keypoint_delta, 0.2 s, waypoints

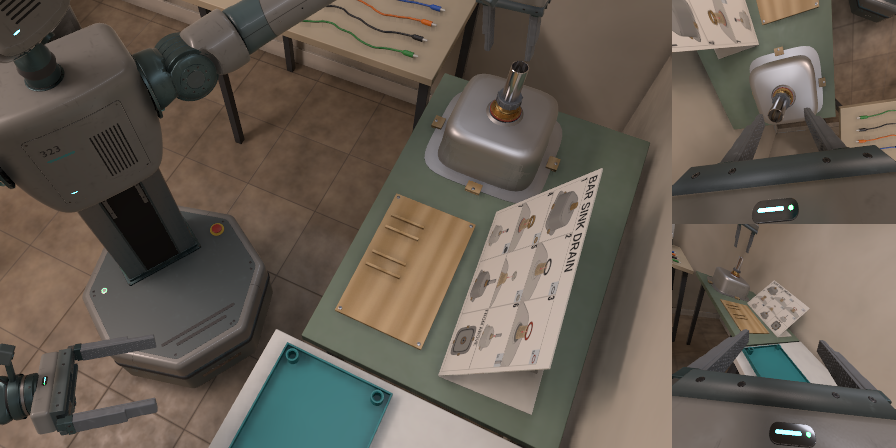R -328 950 268, 96 14 23, 27 -41 -87, 128. L 333 878 911, 17 99 1, -85 14 50, 74. Base. Camera 1194, -2 87 50, 100 2 0

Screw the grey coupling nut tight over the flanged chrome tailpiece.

R500500500 L479496498515501502513492501 B500500500
